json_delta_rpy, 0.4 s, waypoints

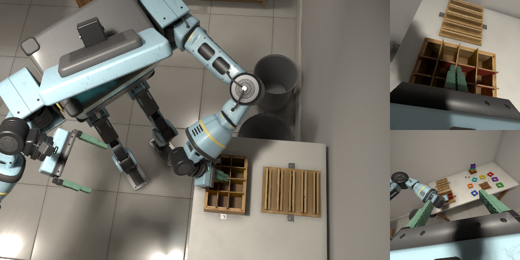R 374 -190 504, 67 53 -53, 63 -78 2, 110. L 504 130 72, 46 50 -74, 74 -67 0, 2. Base. Camera 812 -127 1533, -33 18 -93, 59 80 -5

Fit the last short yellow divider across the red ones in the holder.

{"right": {"position": {"x": -0.1, "y": 0.5, "z": 1.1}, "rotation": {"roll": -0.1, "pitch": -0.1, "yaw": -0.1}}, "left": {"position": {"x": 0.0, "y": 0.0, "z": -2.0}, "rotation": {"roll": -0.4, "pitch": 0.3, "yaw": -0.1}, "grip": 0.22}}
